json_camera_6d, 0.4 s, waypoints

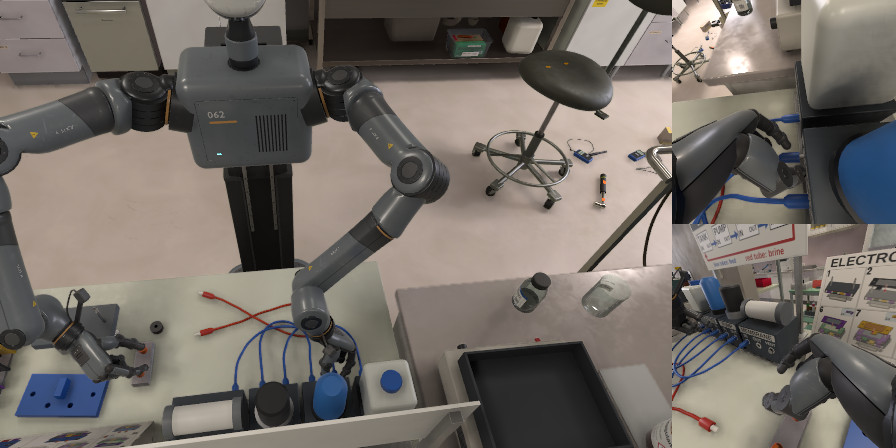R -447 306 982, 57 27 77, 40 73 -55, 19, tips 26 20 124, 26 72 125, 6 40 65, -13 38 59. L -7 353 1031, -22 90 38, -79 6 -62, 16, tips 29 -24 122, 26 -73 126, 6 -40 65, -13 -38 59. Base. Camera 1937, 6 -62 -78
{"right": {"position": [-0.447, 0.306, 0.982], "rotation": [0.714, -0.627, -0.311, 0.402, 0.731, -0.551], "gripper": 0.019, "thumb": [0.026, 0.020, 0.124], "index": [0.026, 0.072, 0.125], "middle": [0.006, 0.040, 0.065], "ring": [-0.013, 0.038, 0.059]}, "left": {"position": [-0.007, 0.353, 1.031], "rotation": [0.576, 0.434, -0.692, -0.786, 0.062, -0.615], "gripper": 0.016, "thumb": [0.029, -0.024, 0.122], "index": [0.026, -0.073, 0.126], "middle": [0.006, -0.040, 0.065], "ring": [-0.013, -0.038, 0.059]}, "base": [0.000, 0.000, 0.000]}

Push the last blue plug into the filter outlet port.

{"right": {"position": [-0.447, 0.307, 0.982], "rotation": [0.714, -0.627, -0.312, 0.402, 0.732, -0.551], "gripper": 0.019, "thumb": [0.026, 0.020, 0.124], "index": [0.026, 0.071, 0.125], "middle": [0.006, 0.040, 0.065], "ring": [-0.013, 0.038, 0.059]}, "left": {"position": [-0.007, 0.354, 1.029], "rotation": [0.577, 0.432, -0.693, -0.785, 0.060, -0.616], "gripper": 0.030, "thumb": [0.019, -0.007, 0.125], "index": [0.026, -0.069, 0.125], "middle": [0.006, -0.040, 0.065], "ring": [-0.013, -0.038, 0.060]}, "base": [0.000, 0.000, 0.000]}
